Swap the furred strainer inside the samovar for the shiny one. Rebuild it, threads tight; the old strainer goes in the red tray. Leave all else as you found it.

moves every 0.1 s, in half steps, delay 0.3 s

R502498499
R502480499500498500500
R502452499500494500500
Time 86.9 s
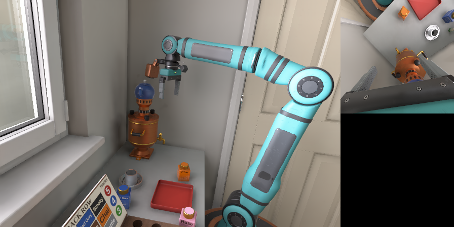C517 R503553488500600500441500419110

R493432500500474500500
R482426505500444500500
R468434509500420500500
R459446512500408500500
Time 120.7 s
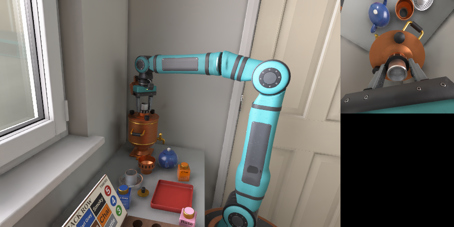C517 R472577498500600500445500417057

R502500499502360499500
R502500500502360500500
R502500500502360500500
R503500499502362501500
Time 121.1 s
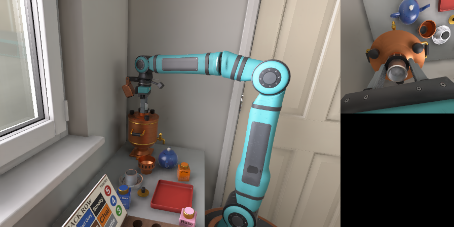C517 R472577498500600500514500401057

R501500498502362501500
R501500499500360500500
R502500499500360500500
R502500499500360500500
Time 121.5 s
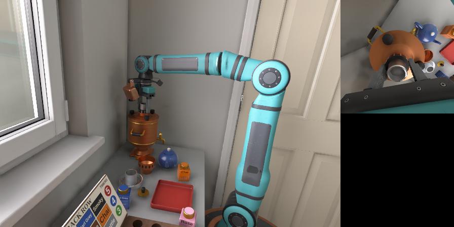C517 R472577498500600500588500453057

R502500500500360500500
R500500500500360500500
R500500500500368500500
R500500500500408500500
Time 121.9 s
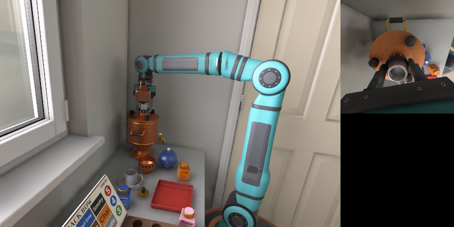C517 R472577498500600500597500525057

R500500500500452500500
hold
hold
hold
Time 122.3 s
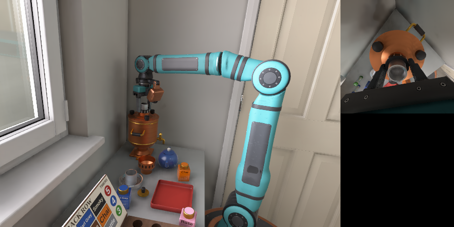C517 R472577498500600500566500575057

R502498499
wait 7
R502498499500500500513
hold
hold
hold
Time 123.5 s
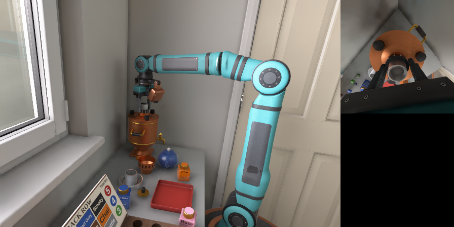C517 R472577498500600500565500576057

hold
R502498499500528500500
R500500500501574502500
R500500500501612501500
R502498501500632500500
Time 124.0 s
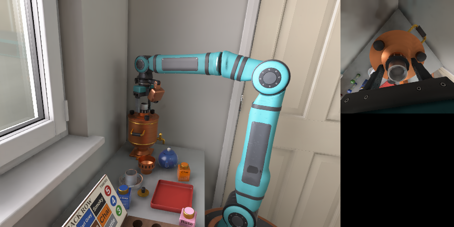C517 R472577498500600500567500574070

R503498499499636502500
R503498499499638502500
R502498498500638502500
R502498500500638500500
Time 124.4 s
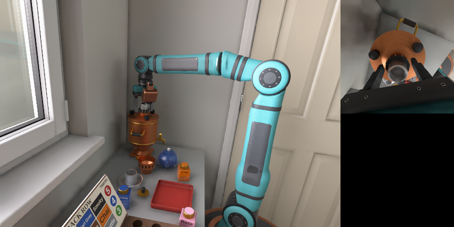C517 R472577498500600500598500521070

R502498499500638500500
R502498499500638500500
R501498499501638501500
R503498500502638501500
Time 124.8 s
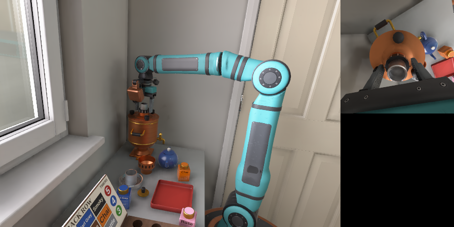C517 R472577498500600500581500441070

R503498499500638500500
R502496498500638502500
R502498500500638502500
R502498500500638502500
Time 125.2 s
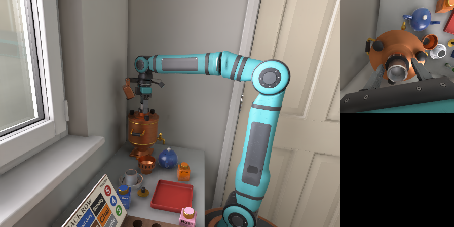C517 R472577498500600500511500401070

R502498499500638500500
R502498499500638500500
R501498499500638500500
R501498498500638500500
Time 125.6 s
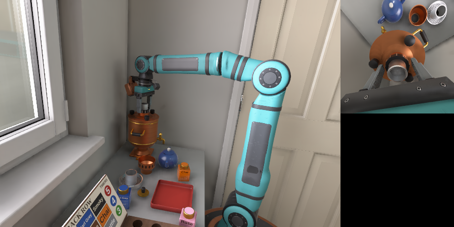C517 R472577498500600500433500425070

R501498498500608500500
R502498500500564500500
R502498500
R502496500500506500460
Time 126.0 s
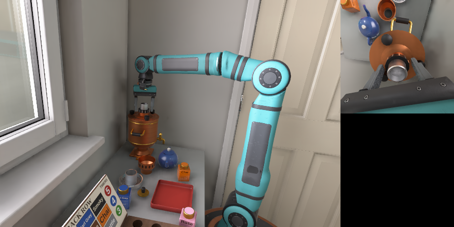C517 R472577498500600500400500499070

R502498498500500500460
R502498498500500500460
R502500500
R502498500500500500460
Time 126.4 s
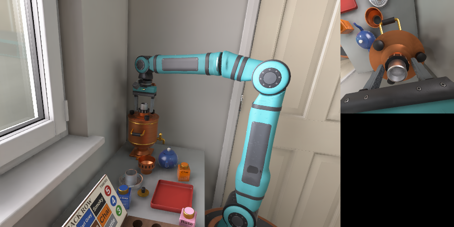C517 R472577498500600500402500517070

R502498500500500500490
R502498500500500500490
R502498500500500500490
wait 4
R502498500500452500500
R502498500500406500500
R500498500500372500500
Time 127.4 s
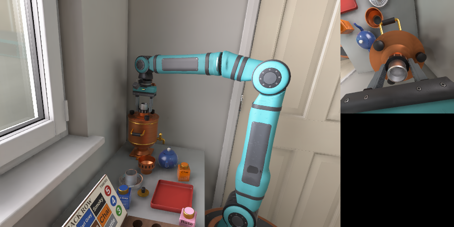C517 R472577498500600500402500517057

R500498500500366500500
R500498500500364500500
R500498500500362500500
R500498500500362500500
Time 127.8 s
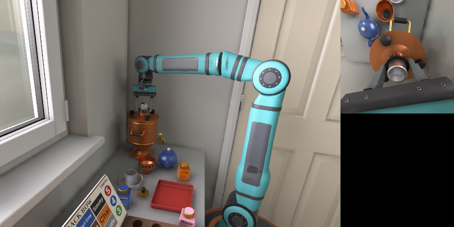C517 R472577498500600500411500455057

R500498500500362500500
R500498500500362500500
R500498500500362500500
R500498500500362500500
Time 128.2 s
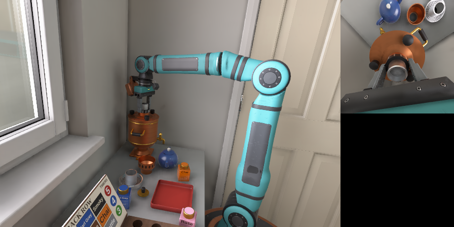C517 R472577498500600500463500407057

R500498500500362500500
R500498500500362500500
R501498498500362500500
R501498499500362500500
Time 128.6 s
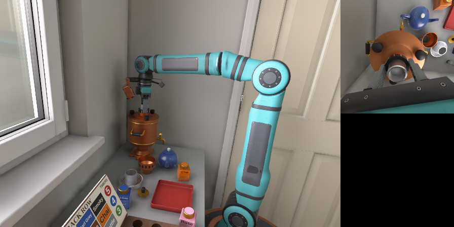C517 R472577498500600500544500410057

R502498499500360500500
R502498499500360500500
R500498498500362500500
R500498498500362500500
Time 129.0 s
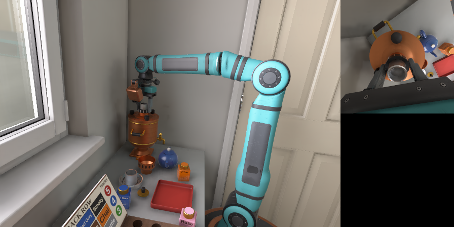C517 R472577498500600500596500473057

R501498498500370500500
R501498498500408500500
R501500498500452500513
hold
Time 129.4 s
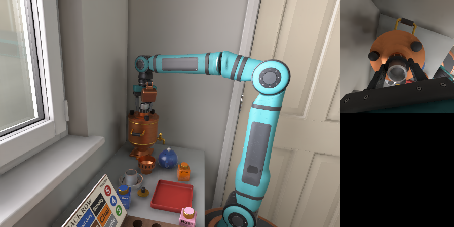C517 R472577498500600500585500553057

hold
hold
hold
hold
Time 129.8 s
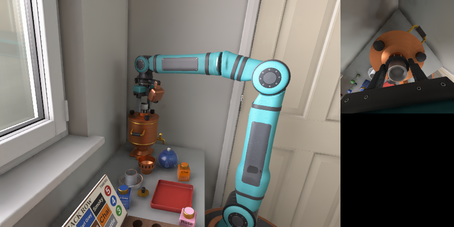C517 R472577498500600500564500577057

R502498499
hold
R503496500500508500500
R503498500500548500500
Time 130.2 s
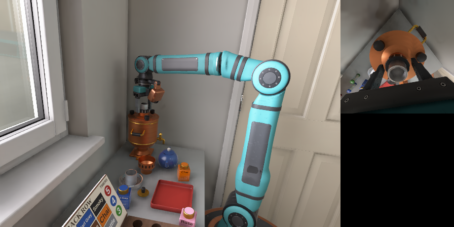C517 R472577498500600500564500577070

R502498499500592500500
R501498499500624500500
R501496498502634501500
R503496499502636501500
R502496499500638502500
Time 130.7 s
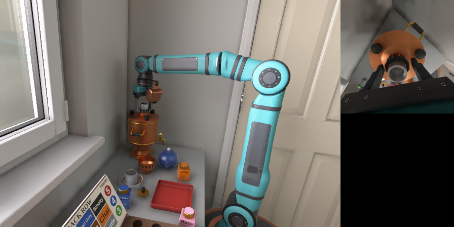C517 R472577498500600500591500542070

R502498500500638502500
R502498500500638502500
R502498499500638500500
R502496499500638500500
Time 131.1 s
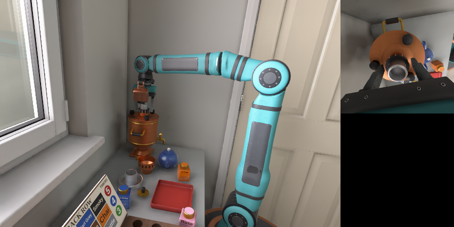C517 R472577498500600500596500471070

R501496499499638501500
R503496499501638503500
R503498499502638501500
R502498500500638500500
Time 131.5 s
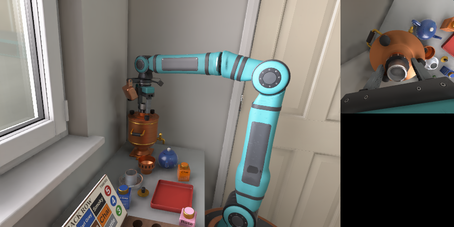C517 R472577498500600500533500406070

R500498500500638500500
R502496499500638500500
R502496499500638500500
R502496499501638502500
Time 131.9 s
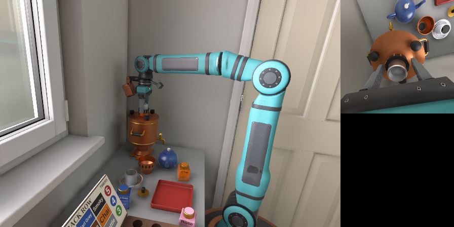C517 R472577498500600500462500408070

R501498498502638501500
R503498499500630500500
R502498499500592500500
hold
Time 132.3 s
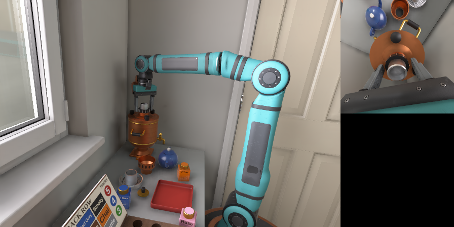C517 R472576498500600500406500467070

hold
R502498500500502500460
R502498500500500500460
R502500500500500500460
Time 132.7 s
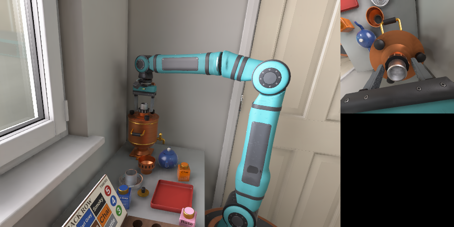C517 R472576498500600500401500517070

R502500500500500500490
R502500500500500500490
R502500500500500500490
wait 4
R502500500500454500500
R502500500500406500500
R500498500500372500500
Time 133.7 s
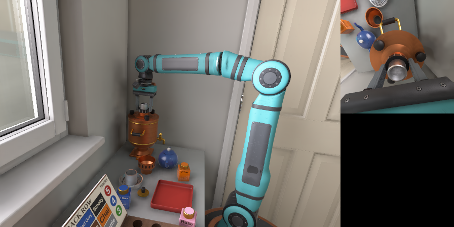C517 R472577498500600500401500517057

R500498500500364500500
R501498498500362500500
R501500498500360500500
R501500498500360500500
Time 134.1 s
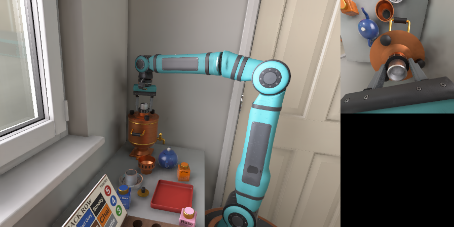C517 R472576498500600500406500465057

R502500499500360500500
R502500499500362500500
R502500499500362500500
R502500500500362500500
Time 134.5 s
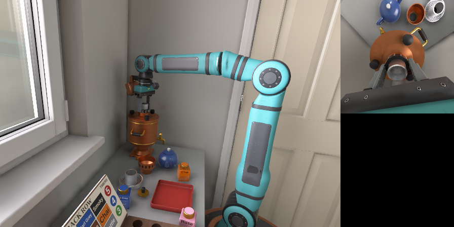C517 R472576498500600500463500407057

R502500500500360500500
R500500500500360500500
R501500498500360500500
R501500499500362500500
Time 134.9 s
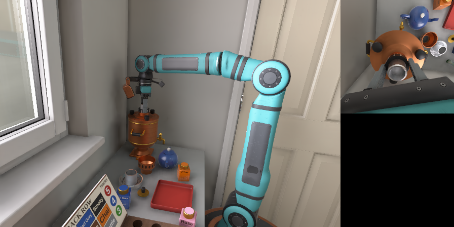C517 R472576498500600500544500410057

R502500499500362500500
R502500499500362500500
R502500500500360500500
R500500500500360500500
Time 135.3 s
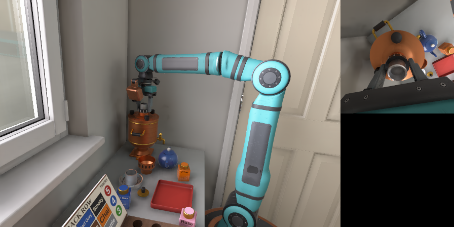C517 R472576498500600500596500473057

R500500500502368500500
R500500500502408501500
R501500498500452500513
hold
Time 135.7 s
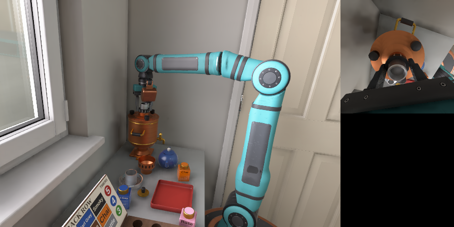C517 R472576498500600500585500553057

hold
hold
R503496500501508502500
R503498500501546502500
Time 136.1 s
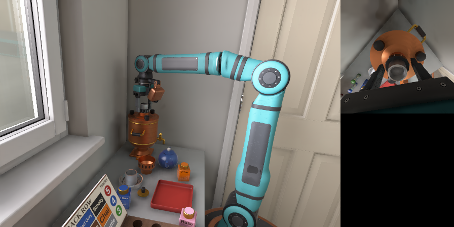C517 R472577498500600500565500576070

R502498499501590502500
R501498499500622500500
R501498498500634500500
R502498501500638500500
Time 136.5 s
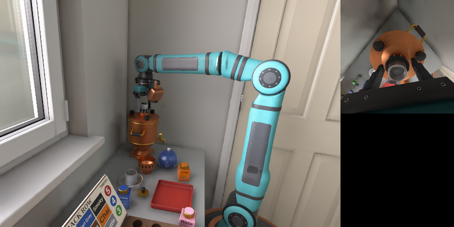C517 R472576498500600500575500566070

R502498500500638502500
R502496500500638502500
R502496500500638502500
R502498499500638500500
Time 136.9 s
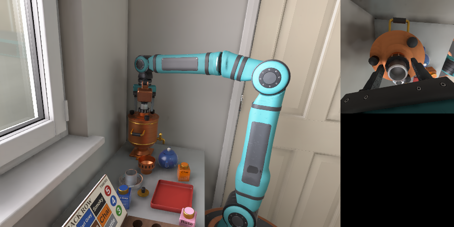C517 R472577498500600500600500492070

R502498499500638500500
R501498499500638500500
R501498498501638503500
R503498499501638503500
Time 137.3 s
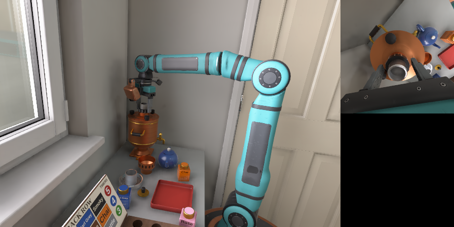C517 R472576498500600500561500421070

R502498498500638502500
R502498498500638500500
R502498499500638500500
R502498499500638500500
